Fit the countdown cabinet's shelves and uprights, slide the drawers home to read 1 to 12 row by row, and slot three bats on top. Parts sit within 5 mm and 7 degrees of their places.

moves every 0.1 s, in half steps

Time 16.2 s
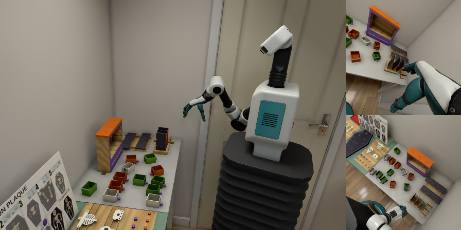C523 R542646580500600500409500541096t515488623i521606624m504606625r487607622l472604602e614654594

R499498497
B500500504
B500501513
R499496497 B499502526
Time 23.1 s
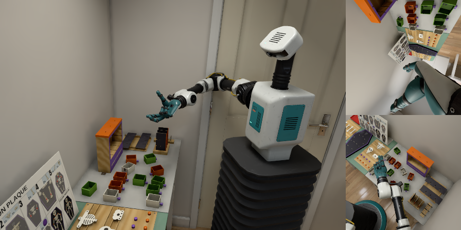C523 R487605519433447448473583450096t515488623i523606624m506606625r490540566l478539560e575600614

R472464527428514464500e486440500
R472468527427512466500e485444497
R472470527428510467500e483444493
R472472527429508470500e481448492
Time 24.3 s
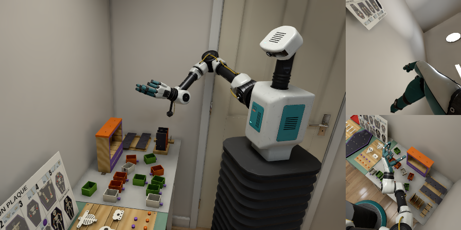C523 R471592538405473518489473404096t515488623i523606624m506606625r490540566l478539560e562569606

R486478510446494495500
R488478507447494496500
R489478505451492499500
R493478503454492501500
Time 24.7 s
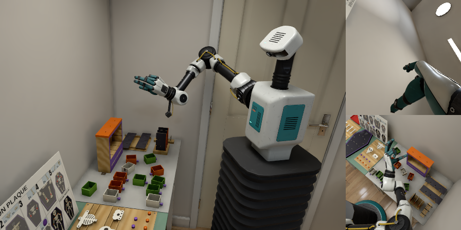C523 R468588540404483520493442419096t515488623i523606624m506606625r490540566l478539560e557563601

R493478503457492503500
R497480501461492505500
R497480501462490506500
R499482497465490506500
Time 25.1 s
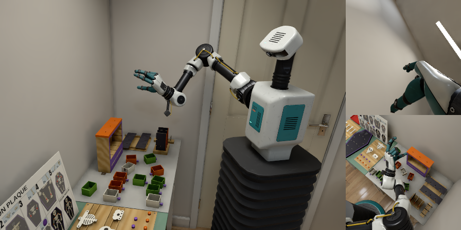C523 R467585540403486518500422438096t515488623i523606624m506606625r490540566l478539560e552560596

R499482497470490506500
R502484497474490507500
R502484497476490508500
R503486495477492506500
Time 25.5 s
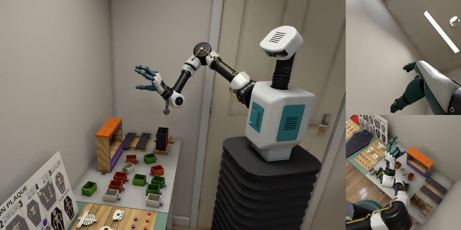C523 R467582540402485514507412454096t515488623i523606624m506606625r490540566l478539560e549557591

R503488495481492507500
R505490496484492506500
R505490496487494506500
R505490496488496504500
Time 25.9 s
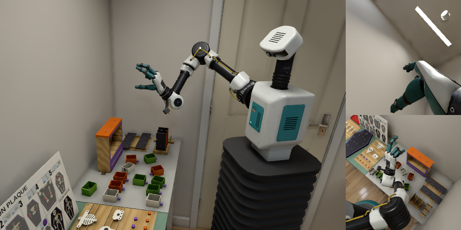C523 R467581540402483511512407464096t515488623i523606624m506606625r490540566l478539560e546556588

R503492495491496503500
R502494497
hold
R504496498499500502500
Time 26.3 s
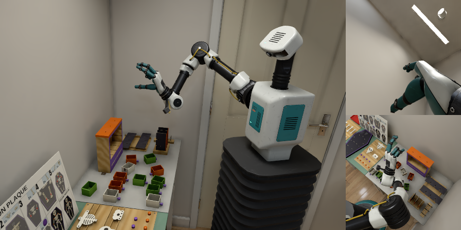C523 R467580539402483510513406467096t515488623i523606624m506606625r490540566l478539560e545556587

hold
hold
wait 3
R503494495
R504494493
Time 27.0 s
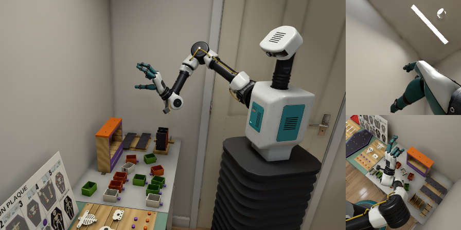C523 R467580539402482510514406468096t515488623i523606624m506606625r490540566l478539560e545556586

hold
hold
hold
B501501501
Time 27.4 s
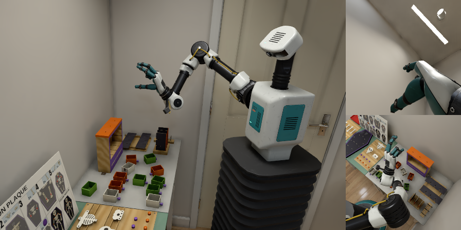C523 R468580539402482510514406468096t515488623i523606624m506606625r490540566l478539560e545555586

B507509500
B516520499
B525531498
B528535499
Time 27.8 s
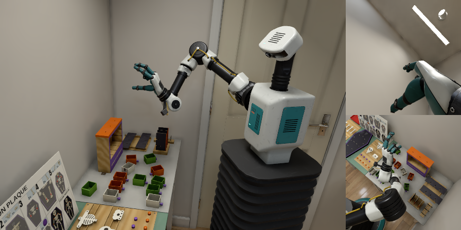C523 R464579530402482510514406468096t515488623i523606624m506606625r490540566l478539560e541555577

R493500486501500498500 B525531499
B516519499
hold
hold
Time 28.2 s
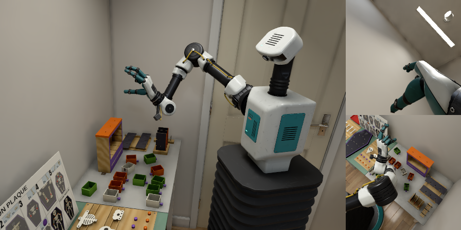C523 R459580519402483510513406467096t515488623i523606624m506606625r490540566l478539560e537556569

hold
hold
hold
hold
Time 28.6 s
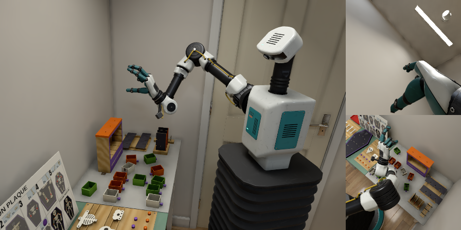C523 R460580522402482510513406468096t515488623i523606624m506606625r490540566l478539560e537555569

hold
hold
hold
hold
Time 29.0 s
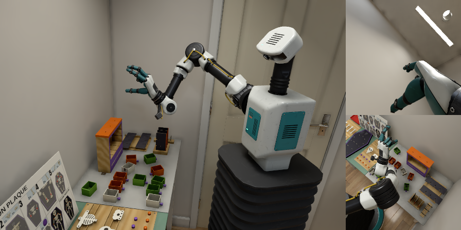C523 R459580522402482511513406468096t515488623i523606624m506606625r490540566l478539560e537555569

hold
R501496496
R502496501500502500500
R500494514500506500500
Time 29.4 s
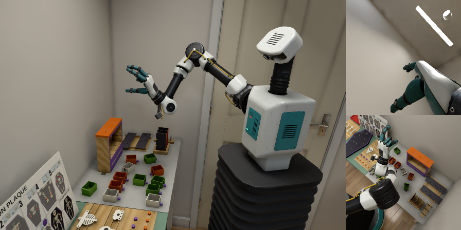C523 R459580522402483511513406468096t515488623i523606624m506606625r490540566l478539560e537555569

R497492529500512500500
R495490544500518500500
R496490557497522501500
R496492567498526499500
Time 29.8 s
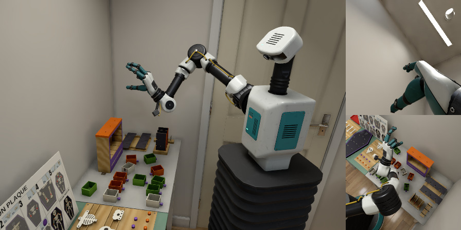C523 R458579532404483523509406467096t515488623i523606624m506606625r490540566l478539560e540558574

R496494579497530498500
R498496590496534495500
R501502599494536494500
R504508606493536493500
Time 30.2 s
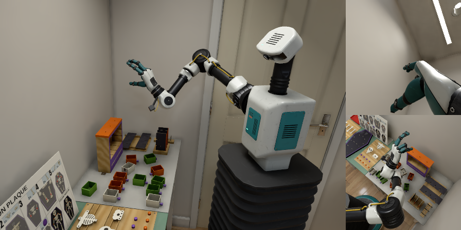C523 R457579552412487545498405469096t515488623i523606624m506606625r490540566l478539560e548565583

R508516611492538490500
R512524613492540487500
R515534611490538486500
R518544608488538482500
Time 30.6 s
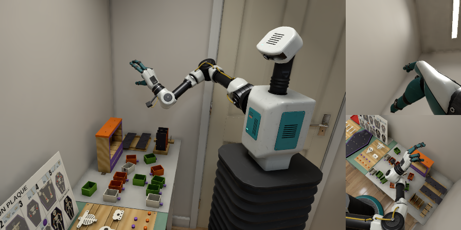C523 R459586575425498567483404478096t515488623i523606624m506606625r490540566l478539560e558578592

R519554601484536480500
R520564593484532477500
R521574581484528477500
R520580571482524476500
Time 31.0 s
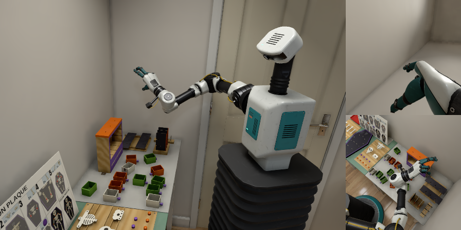C523 R464600594443517580464407494096t515488623i523606624m506606625r490540566l478539560e567597597

R519584558482522476500e535598494
R516588544479518477500e530594487
R512586532481514478500e524584482
R509588523481510478500e521588476
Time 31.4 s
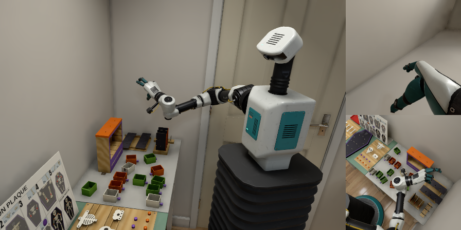C523 R467618603456536583450414511096t515488623i523606624m506606625r490540566l478539560e573616595

R505582511483506479500e516580472
R503578502483504482500
R503570495485502483500
R501562491486500486500
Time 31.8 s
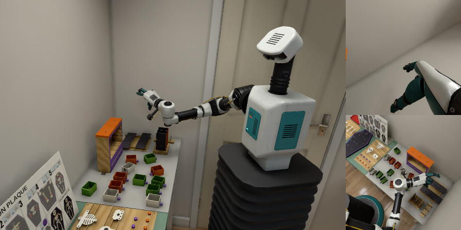C523 R468634604464549579440423521096t515488623i523606624m506606625r490540566l478539560e576631589

R499550487489500488500
R499542487491500489500
R499532487493498493500
R499520490494498494500
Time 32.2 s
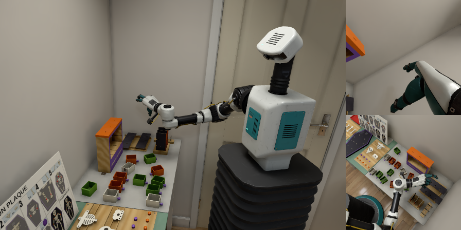C523 R468643602467557576435428525096t515488623i523606624m506606625r490540566l478539560e576639584

R499510494
hold
R499498497
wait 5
R498496499
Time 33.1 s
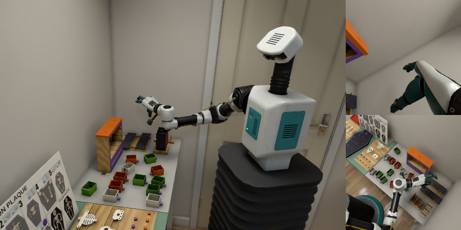C523 R468644602468558575434429526096t515488623i523606624m506606625r490540566l478539560e576640583

hold
hold
hold
R499508502495500489500t500508501i501489501m500492500
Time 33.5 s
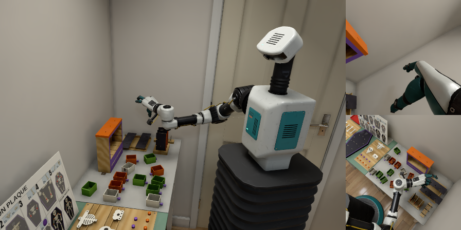C523 R468644602468558575434430526096t515488623i523605624m506606625r490540566l478539560e576640583

R498522506491500477500t500512501i501485501m500488500
R496540514484500463500t500512501i500486501m500488500
R495556518477500451500t500511500i500496500m500489500
R492566523470496447500t500506500i500497500m500495500
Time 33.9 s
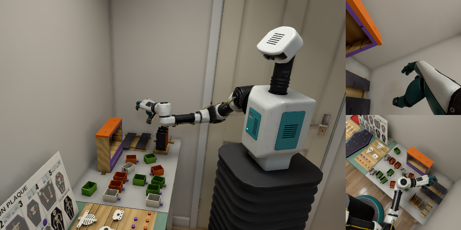C523 R467654605486573567418454533073t515503624i524591626m506591625r490540566l478539560e573640582

R493570524467492449500t500501500i500501500m501500500
R495570526464486457500t500510500i500494500m500496500r500500499l500501498
R495572526460484462500t500501500i500501500m500499500l500500499
R497574527459482471500t500511500i500496500m500494500r500501499l501500499
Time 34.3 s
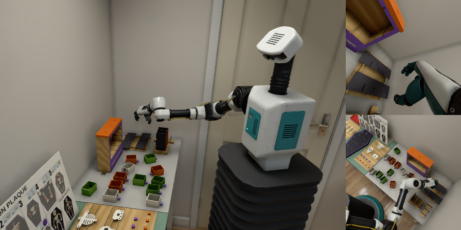C523 R467670610505588546406489532065t515508624i524588626m506589625r490540566l478539559e568637583

R497576527457480479500t500497500i500501500m500499500r500500501l501500501
R500578529456480487500t500497500r500500501
R500578529457480496500m500502500
R503578528459482504500m500501500
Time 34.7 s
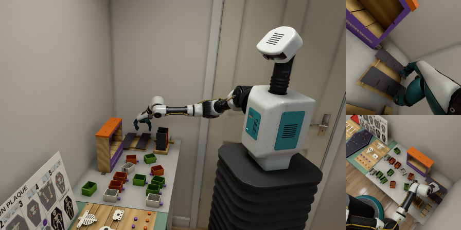C523 R466686615508598520402504519067t515506624i524588626m506588625r490540566l479539560e565634584

R502574526462484511500
R503560521468490515500
R503544514478494515500
R503522507489498509500
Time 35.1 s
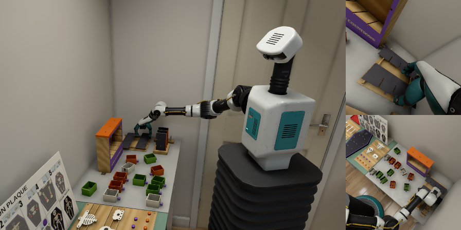C523 R466698618500600501401499512067t515506624i524588626m506588625r490540566l479539560e562634582

R503506499
hold
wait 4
R504496498
hold
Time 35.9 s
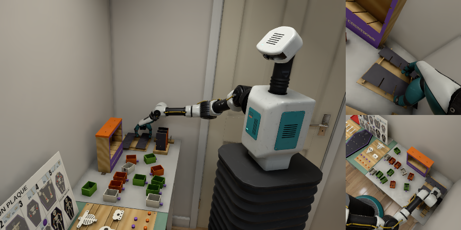C523 R466699618499600500401499512067t515506624i524588626m506588625r490540566l479539560e562634582

R504496498
R502496497500498500500
hold
hold
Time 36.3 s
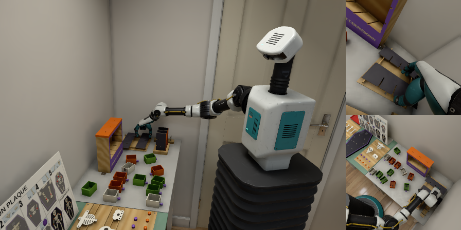C523 R466699618499600500401499511067t515506624i524588626m506588625r490540566l479539560e562634582

R503512495
R503526495
R504536493
R503530495
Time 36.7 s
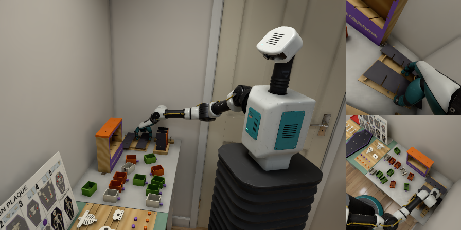C523 R466705618499600500401499511067t515506624i524588626m506588625r490540566l479539560e560637580

R503520495
hold
hold
hold
Rt500505500i500496500m500495500
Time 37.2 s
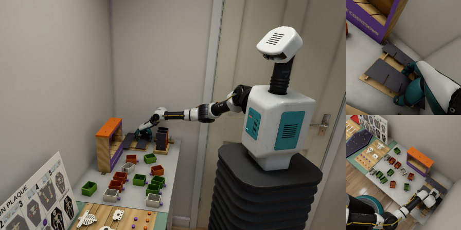C523 R466707618499600500401499511067t515506624i524588626m506588625r490540566l479539560e559638578

hold
Rm500495500
Rt500504500i500496500m500495500
Rt500499500i500496500m500499500
Ri500496500
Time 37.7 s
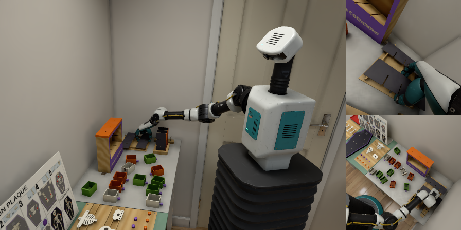C523 R466707618499600500401499511059t515509624i524583626m506583626r490540566l479539560e559638578

Rt500503500i500500499m500498500r500500499l500500499
Rt500510499i500499499m500496499r500500498l500500498
Rt501512499m500495499r500500497l500500497
Ri499496500m500495499r500500497
Ri499495500m500493499r500500497l501501497
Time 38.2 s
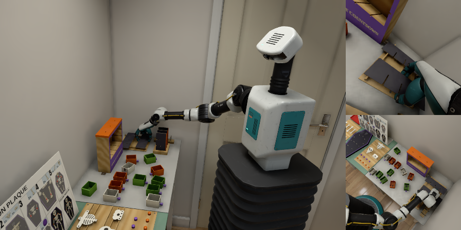C523 R466707618499600500401499511056t515511624i524583625m506583625r490540563l479539557e559638578

Rt500508500r500500497
Ri500495500r500500497l501501498
Rt500509500m500494499r500500497l500500498
hold
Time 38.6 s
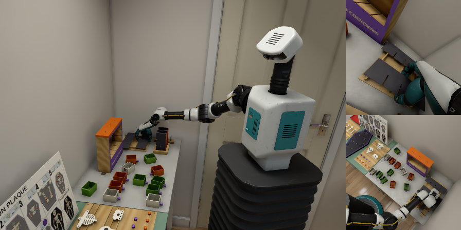C523 R466707618499600500401499511056t515510625i524582625m506582625r490540560l479540554e559638578

R501492498i500497500m500495499r500501497l500500498
R503472499
R503448499
R503426495r500501498l500501498
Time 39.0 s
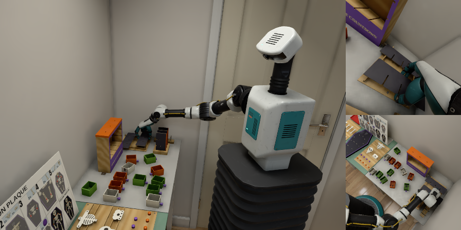C523 R466701618499600500401499511056t515510625i524582625m506582625r490541558l479540553e561636581

R501414488
R494406472498498499500
R488408453495494497500r499502499
R479412434495492497500
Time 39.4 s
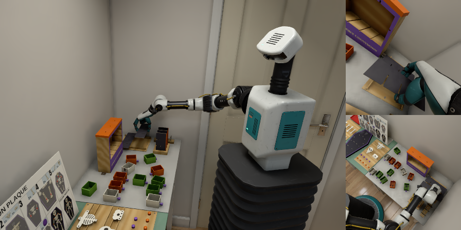C523 R465684612500600499400500509056t515511625i524582625m506582625r490542556l478541551e566627588

R474416423495492497500
R471416416496492499500
R471416416497494501500
R473418417499496502500
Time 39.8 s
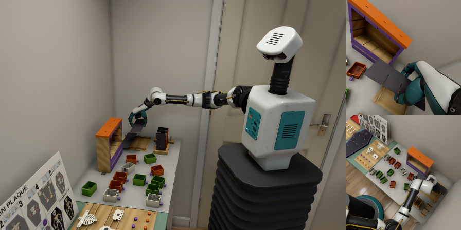C523 R459668596500600497400501504056t515511625i524582625m506582625r490543556l478541551e564623589

R473418417501496503500
R474420416502498504500
R473420415504502505500
R468422414503504507500
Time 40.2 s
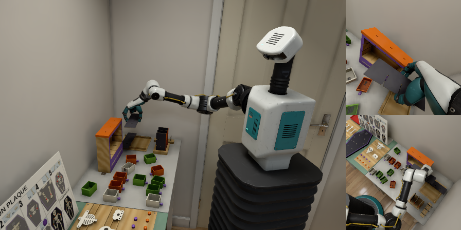C523 R454653580497600499400497504056t515511625i524582625m506582625r490543556l478541551e558628584

R460428416503506509500
R447440417502508511500
R435458421501510513500
R426484434502508511500
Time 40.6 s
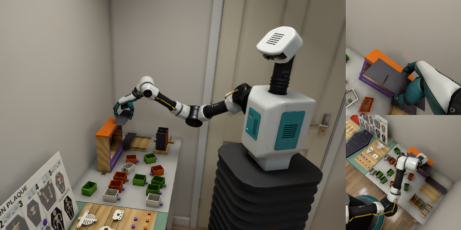C523 R442643565490599500401490510056t515511625i524582625m506582625r490543556l478541551e542638565

R427510447504506508500
R448532466
R473542482
R494542498
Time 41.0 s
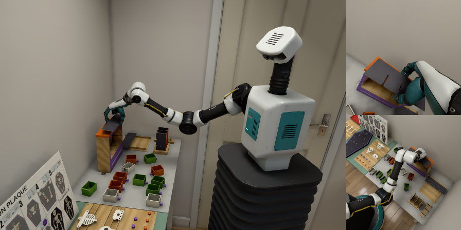C523 R433649559488599502401488512056t515511625i524582625m506582625r490543556l478541551e533641549

R502536501501500503500
R503520499
hold
hold
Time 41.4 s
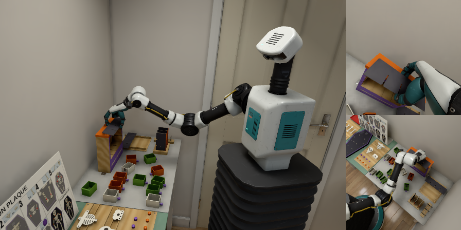C523 R433653559487599502402487512056t515511625i524582625m506582625r490543556l478541551e535643549

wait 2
Rt499505500i500498500m500497500
Rt500499500i500499500m500499500
Rt500498500i500502500m500502500
Rt500496500i500505500m500504500
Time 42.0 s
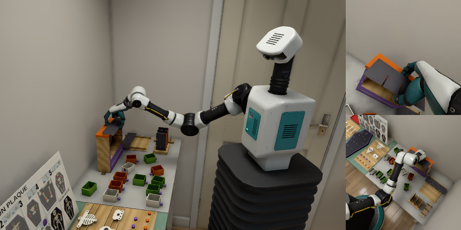C523 R433653559487599502402487512060t515508625i524583625m506583625r490543556l478541551e535643549

Rt500495500i500507500m500507500r500499502l500499501
Rt500496500i500505500r501497503l501497503
Rt500498500r500498506l501498505
Rr500499504
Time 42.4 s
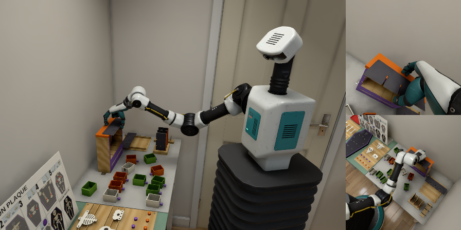C523 R433653559487599502402487512069t515504625i524589625m506589626r490540560l479539555e535643549

R503484499r500500503
R504462498r500500502l500501503
R505448496510492499500t500511500i500488500m500488500r500500505l500500504
R510454492526476498500
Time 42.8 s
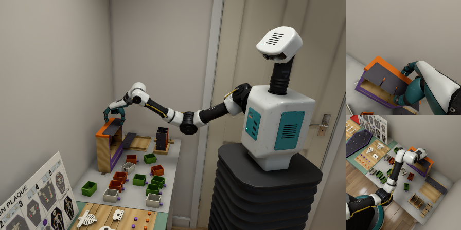C523 R433647559487599505401486508059t515509625i524583625m506584626r490540564l478539559e533641549

R514470490541462496500t500510500i500488500m500488500r500500503
R517486489548454496500t500509500i500488500m500487500
R517496489553452496500t500509500i500488500m500487500
R518502491554452495500t500510500i500488500m500488500
